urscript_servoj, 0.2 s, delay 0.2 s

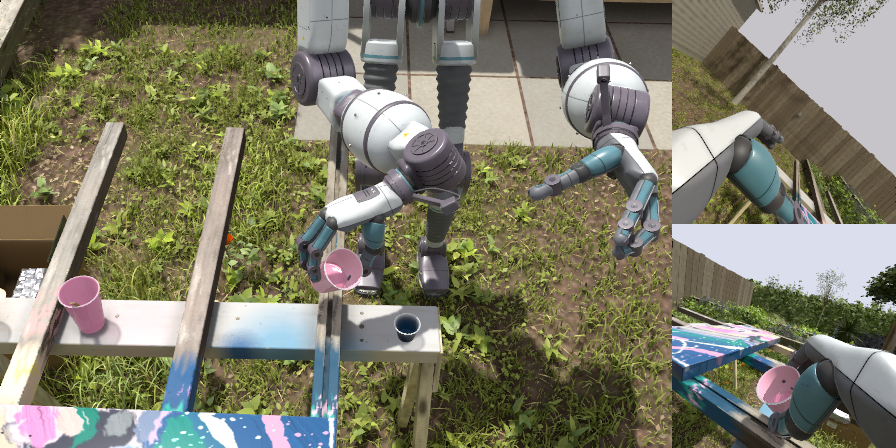R joints 35 3 -28 96 -54 -99 95, 709 -171 814, 40 -29 -87, 18 -90 39, 50, tips 22 19 153, 30 90 154, 6 89 155. L joints 27 16 -4 113 22 -31 75, 777 175 1036, 64 -75 -17, -77 -63 -14, 119, tips 21 13 152, 30 -130 154, 6 -130 154. Torso joints 503. Camera 1498 -125 1747, -69 -4 -72, -5 100 0
servoj([0.6023, 0.0493, -0.4947, 1.6753, -0.9481, -1.7233, 1.6639]) # right
rq_move(147) # right
set_thumb([0.022, 0.019, 0.153]) # right
set_index([0.030, 0.090, 0.154]) # right
set_middle([0.006, 0.089, 0.155]) # right
servoj([0.4794, 0.2817, -0.0759, 1.9693, 0.3753, -0.5490, 1.3157]) # left
rq_move(0) # left
set_thumb([0.021, 0.013, 0.152]) # left
set_index([0.030, -0.130, 0.154]) # left
set_middle([0.006, -0.130, 0.154]) # left
set_torso([0.503])

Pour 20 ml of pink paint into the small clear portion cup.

servoj([0.6462, -0.0042, -0.5454, 1.5894, -0.8553, -1.7472, 1.4448]) # right
rq_move(179) # right
set_thumb([0.021, 0.027, 0.153]) # right
set_index([0.030, 0.085, 0.154]) # right
set_middle([0.006, 0.087, 0.154]) # right
servoj([0.4779, 0.2825, -0.0765, 1.9675, 0.3765, -0.5471, 1.3153]) # left
